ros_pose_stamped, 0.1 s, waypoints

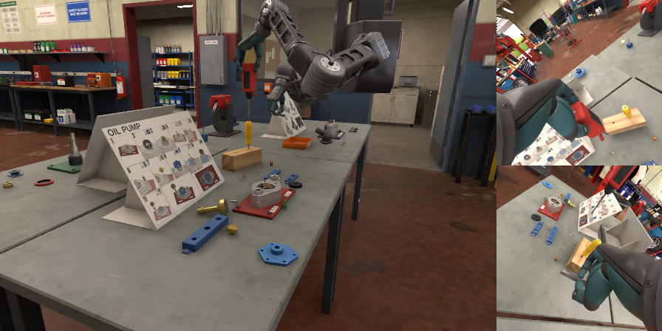R 349 -60 1025, -6 -9 -99, 60 79 -10, 0, tips 17 36 106, 19 56 108, 6 45 63, -10 43 56. L 471 194 1235, 0 0 -100, -91 42 0, 36, tips 16 -21 124, 20 -72 125, 4 -72 125, -12 -64 122. Base. Camera 397 1468 1237, 6 -96 -29, -100 -6 1
right_pose: {position: {x: 0.3493, y: -0.0598, z: 1.0249}, orientation: {x: -0.317, y: -0.947, z: 0.050, w: 0.016}}
right_gripper: {position: 0.0000}
right_thumb: {thumb_x: 0.0175, thumb_y: 0.0356, thumb_z: 0.1062}
right_index: {index_x: 0.0187, index_y: 0.0558, index_z: 0.1084}
right_middle: {middle_x: 0.0064, middle_y: 0.0448, middle_z: 0.0628}
right_ring: {ring_x: -0.0099, ring_y: 0.0434, ring_z: 0.0555}
left_pose: {position: {x: 0.4706, y: 0.1942, z: 1.2354}, orientation: {x: -0.537, y: 0.844, z: 0.001, w: 0.001}}
left_gripper: {position: 0.0356}
left_thumb: {thumb_x: 0.0156, thumb_y: -0.0211, thumb_z: 0.1244}
left_index: {index_x: 0.0200, index_y: -0.0715, index_z: 0.1252}
left_middle: {middle_x: 0.0040, middle_y: -0.0720, middle_z: 0.1254}
left_ring: {ring_x: -0.0123, ring_y: -0.0643, ring_z: 0.1216}
base: {forward: 0.0000, left: 0.0000, turn_left: 0.000}

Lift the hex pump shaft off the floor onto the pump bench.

right_pose: {position: {x: 0.3366, y: -0.0393, z: 1.0100}, orientation: {x: -0.273, y: -0.961, z: 0.051, w: 0.013}}
right_thumb: {thumb_x: 0.0180, thumb_y: 0.0404, thumb_z: 0.1038}
right_index: {index_x: 0.0190, index_y: 0.0508, index_z: 0.1054}
right_middle: {middle_x: 0.0064, middle_y: 0.0448, middle_z: 0.0627}
right_ring: {ring_x: -0.0099, ring_y: 0.0425, ring_z: 0.0559}
left_pose: {position: {x: 0.4712, y: 0.1943, z: 1.2362}, orientation: {x: -0.537, y: 0.844, z: 0.000, w: 0.001}}
left_gripper: {position: 0.0207}
left_thumb: {thumb_x: 0.0196, thumb_y: -0.0601, thumb_z: 0.1094}
left_index: {index_x: 0.0204, index_y: -0.0467, index_z: 0.1166}
left_middle: {middle_x: 0.0048, middle_y: -0.0571, middle_z: 0.1195}
left_ring: {ring_x: -0.0117, ring_y: -0.0649, ring_z: 0.1218}
